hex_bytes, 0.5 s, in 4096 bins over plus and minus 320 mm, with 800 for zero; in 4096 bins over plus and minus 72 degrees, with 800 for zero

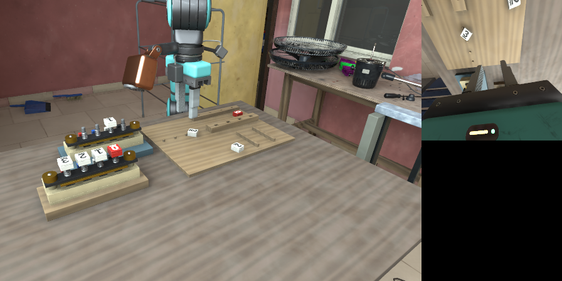R -44 280 683, -1 100 0, 67 0 -75, 38. Camera 402, 2 47 88, 100 -5 0

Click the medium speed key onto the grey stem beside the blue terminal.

A0D98491E7FD8047A3A75
